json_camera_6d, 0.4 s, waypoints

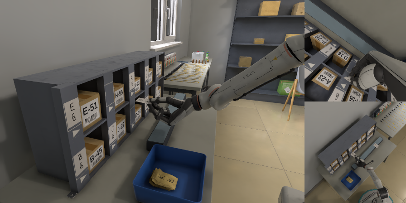R 3 9 849, -91 -33 24, -21 88 43, 0, tips 22 55 177, 34 73 178, 9 74 178, -14 57 91, -30 55 83. Base. Camera 485, 1 -93 -36
{"arm": {"position": [0.003, 0.009, 0.849], "rotation": [0.348, -0.343, 0.872, -0.207, 0.880, 0.428], "gripper": 0.000, "thumb": [0.022, 0.055, 0.177], "index": [0.034, 0.073, 0.178], "middle": [0.009, 0.074, 0.178], "ring": [-0.014, 0.057, 0.091], "little": [-0.030, 0.055, 0.083]}, "base": [0.000, 0.000, 0.000]}

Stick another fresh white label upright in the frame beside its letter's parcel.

{"arm": {"position": [-0.019, 0.022, 0.864], "rotation": [0.376, -0.334, 0.864, -0.275, 0.851, 0.448], "gripper": 0.000, "thumb": [0.022, 0.056, 0.177], "index": [0.033, 0.073, 0.178], "middle": [0.009, 0.073, 0.178], "ring": [-0.014, 0.057, 0.091], "little": [-0.029, 0.055, 0.083]}, "base": [0.000, 0.000, 0.000]}
